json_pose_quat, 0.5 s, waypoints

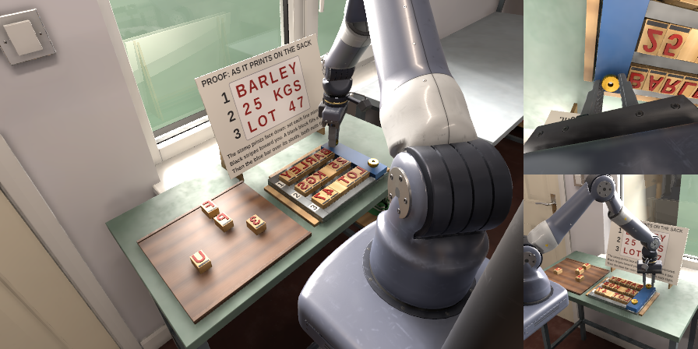R 488 -302 56, 1 0 -100, -46 89 -1, 27. Base. Camera -56 364 621, 63 -46 -63, -64 -77 -8
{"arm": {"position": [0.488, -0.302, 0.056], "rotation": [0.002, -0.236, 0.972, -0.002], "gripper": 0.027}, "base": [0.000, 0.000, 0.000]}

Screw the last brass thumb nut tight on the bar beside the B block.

{"arm": {"position": [0.487, -0.302, 0.055], "rotation": [0.001, 0.117, 0.993, -0.003], "gripper": 0.015}}
